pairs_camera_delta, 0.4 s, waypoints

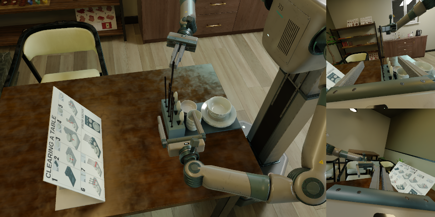R 43 -179 1047, -28 79 -55, -96 -24 14, 8. L 54 36 1028, -19 -69 70, 98 -13 13, 128. Base. Camera 1039, 2 -64 -77

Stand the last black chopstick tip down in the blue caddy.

R: position x=-29 y=-22 z=+30 rotation rx=+1.4 ry=-16.3 rz=-21.9 grip=-8 | L: position x=+0 y=+0 z=+0 rotation rx=+0.0 ry=-0.1 rz=+0.1 grip=+1 | base forward=+0 left=+0 turn_left=+0.0
